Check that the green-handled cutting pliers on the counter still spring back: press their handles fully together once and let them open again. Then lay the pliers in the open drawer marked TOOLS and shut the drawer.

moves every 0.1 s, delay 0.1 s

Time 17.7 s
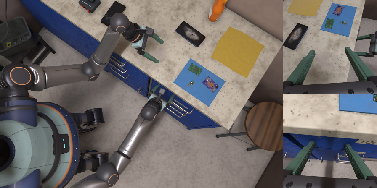C579 R532754303540572556581500442080e469701210 L521706334566574486478501402080e443715316

R500496499
R494493490
R484491478 L501500500
R479489472
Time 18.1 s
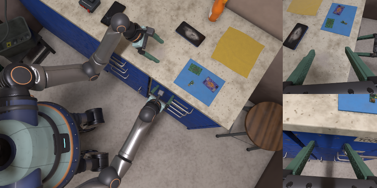C579 R530752300541571557581500441080e470703205 L521706334566574485478500402080e443716316

R480490471
R481491474
R485492479
R490495485
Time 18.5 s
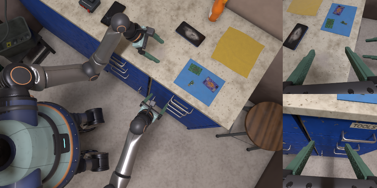C579 R521747288542571557581500441080e471709189 L521706334566574485478500402080e444715316

R495498492
hold
hold
hold
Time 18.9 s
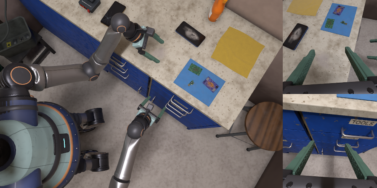C579 R519746285542571557581500441080e471711184 L521706334566574485478500402080e444715316

hold
hold
hold
hold
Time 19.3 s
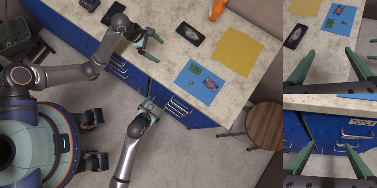C579 R519746285542571557581500441080e471711184 L521706334566574486478500402080e444715316

hold
hold
hold
hold
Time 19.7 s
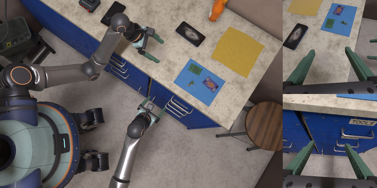C579 R519746285542571557581500441080e471711184 L521706334566574486478500402080e443715316

done
